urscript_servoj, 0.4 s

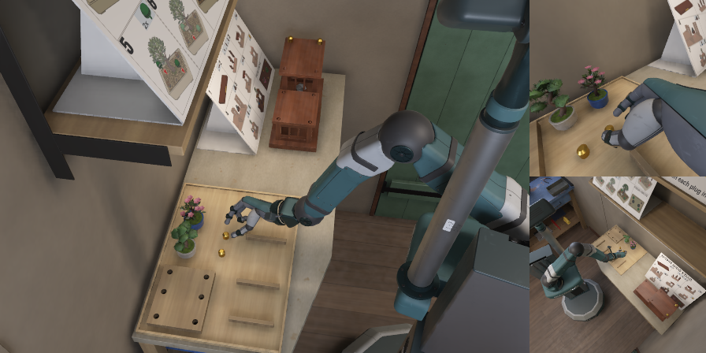R joints -92 51 108 -37 63, -4 646 912, -56 52 -65, 68 73 -1, 18, tips 15 24 124, 15 69 125, 6 44 74. Torso joints 684. Base. Camera -638 280 2010, 58 25 -77, 39 -92 0
servoj([-1.6131, 0.8834, 1.8833, -0.6445, 1.1040])
rq_move(208)
set_thumb([0.015, 0.024, 0.124])
set_index([0.015, 0.069, 0.125])
set_middle([0.006, 0.044, 0.074])
set_torso([0.684])
set_base([0.000, 0.000, 0.0000])

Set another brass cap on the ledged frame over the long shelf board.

servoj([-1.6223, 0.9736, 1.8070, -0.6591, 1.0993])
set_index([0.015, 0.070, 0.125])
set_base([0.000, 0.000, -0.0001])
